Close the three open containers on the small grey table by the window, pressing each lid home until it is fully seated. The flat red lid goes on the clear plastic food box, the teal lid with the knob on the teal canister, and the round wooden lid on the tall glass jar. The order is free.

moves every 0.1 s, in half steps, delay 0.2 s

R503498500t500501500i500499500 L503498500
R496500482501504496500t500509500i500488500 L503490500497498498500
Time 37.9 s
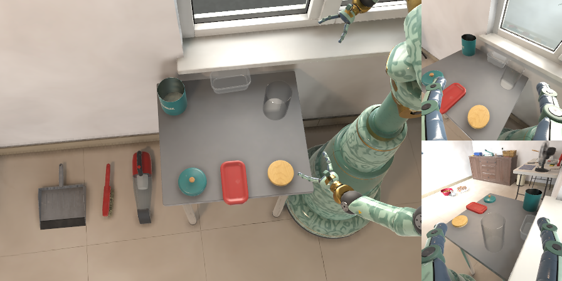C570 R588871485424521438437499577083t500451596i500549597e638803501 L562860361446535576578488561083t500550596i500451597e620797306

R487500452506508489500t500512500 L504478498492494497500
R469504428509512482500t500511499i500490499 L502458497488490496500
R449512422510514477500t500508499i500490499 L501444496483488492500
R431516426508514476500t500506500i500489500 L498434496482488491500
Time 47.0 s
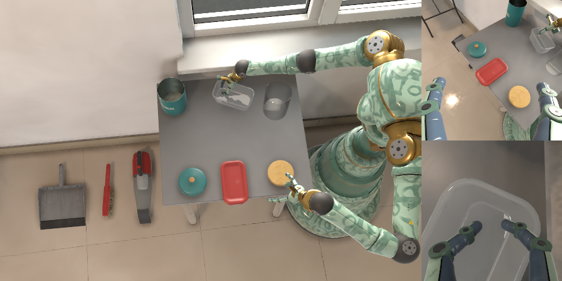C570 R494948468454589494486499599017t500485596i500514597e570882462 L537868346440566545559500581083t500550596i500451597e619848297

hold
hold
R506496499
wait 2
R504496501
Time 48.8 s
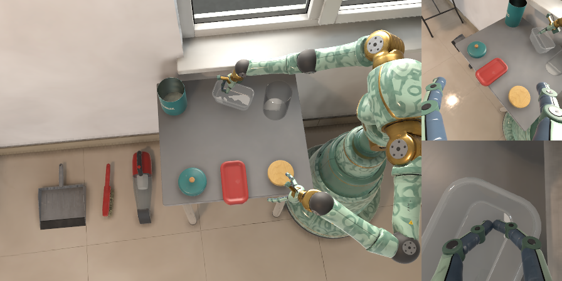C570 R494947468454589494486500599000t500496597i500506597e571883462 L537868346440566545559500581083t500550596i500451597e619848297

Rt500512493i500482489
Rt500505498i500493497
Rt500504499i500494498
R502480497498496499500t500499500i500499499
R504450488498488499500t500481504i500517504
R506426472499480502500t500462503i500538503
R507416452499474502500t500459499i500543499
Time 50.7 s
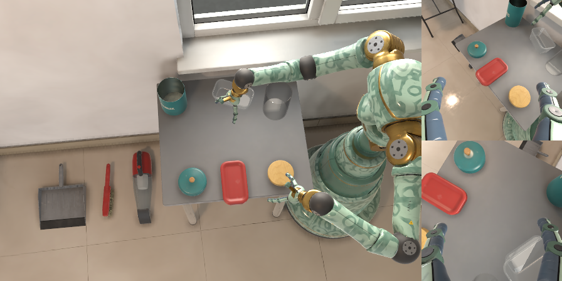C570 R497900421464588469436501577083t500451596i500549597e569882455 L537868345440566545559500581083t500550596i500451597e619848297

R506440411499474502500
R506440411499474502500
R506440411498474499500
R506440411498472499500
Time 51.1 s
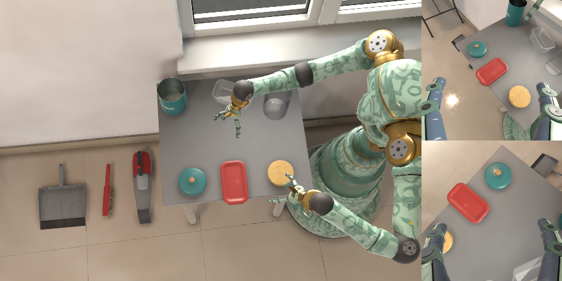C570 R497886399470587462421500561083t500451596i500549597e562872441 L537868345440566545559500581083t500550596i500451597e619847297

R507444412499470502500
R506446416499468502500
R505456435499470502500
R505472461499476502500
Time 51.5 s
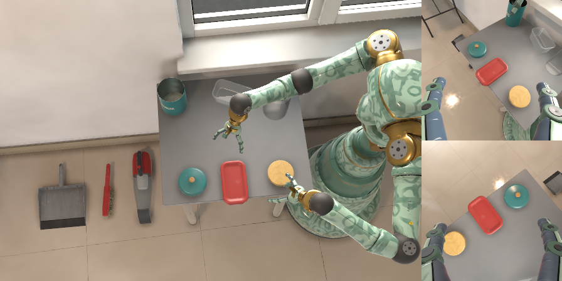C570 R498876382478587456411501546083t500451596i500549597e559861431 L537868345440566545559499581083t500550596i500451597e619847297

R505486484499484502500
hold
hold
hold
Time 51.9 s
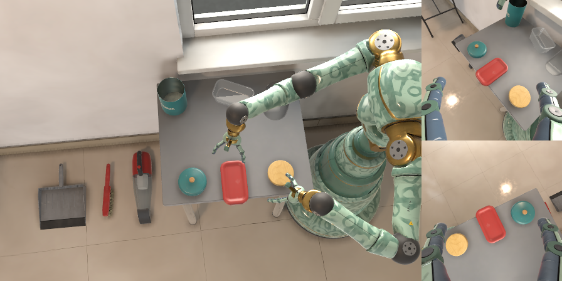C570 R499869371486587453404500529083t500451596i500549597e558848423 L537868345440566545559500580083t500550596i500451597e619848297

hold
hold
R505500506
hold
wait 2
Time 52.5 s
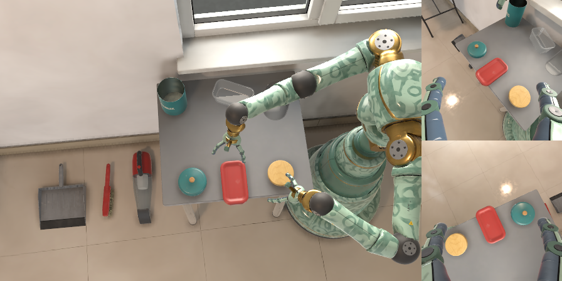C570 R499870371486587453404500529083t500451596i500549597e558849423 L537868345440566545559499581083t500550596i500451597e619848297

R505500504 L503502502
R505508504e500506497 L503510502e496518502
R505522504e498520496 L502520504e494532501
R505534504e499534494 L500532503e494542501
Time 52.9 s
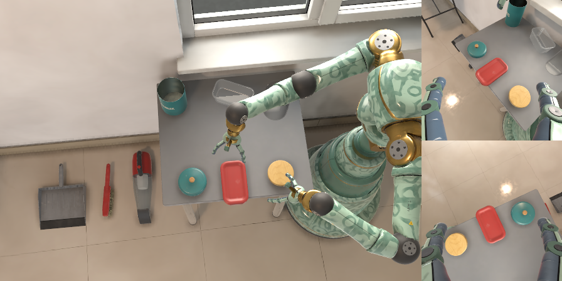C570 R499870372486587453404500529083t500451596i500549597e558849424 L537869345440566545559500581083t500550596i500451597e619848297

R503542502e499540494 L502542501e497542500
R503544502e499544494 L503546502e497542500
R505540504e498542496 L503540502e496544499
R505534504e497538498 L503534502e496540499
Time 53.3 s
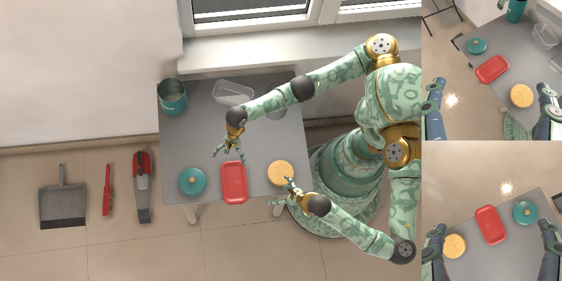C570 R499878372486587453404500529083t500451596i500549597e558856423 L537877345440566545559499580083t500550596i500451597e619855297

R505536504e497538498 L503536502e496540499
R505534504e497536498 L502532501e494540501
R503530502498500499500e498532496 L502528501e494536501
R503532502e496536495 L503532502e496536499
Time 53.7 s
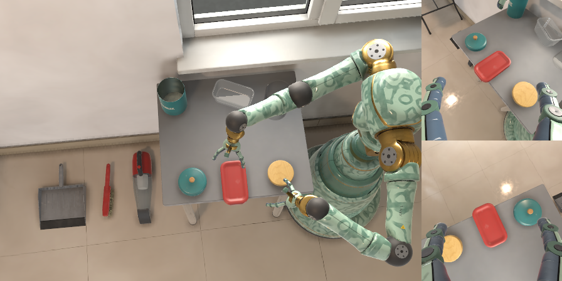C570 R499888372486587453404500529083t500451596i500549597e557869423 L537886345440566545559500581083t500550596i500451597e619864297

R505536504e495540496 L503536502e496542499
R505536504e497540498 L503536502e496540499
R503532502e497536498 L503532502e496536499
R503534502e495538496 L503534502e496538499
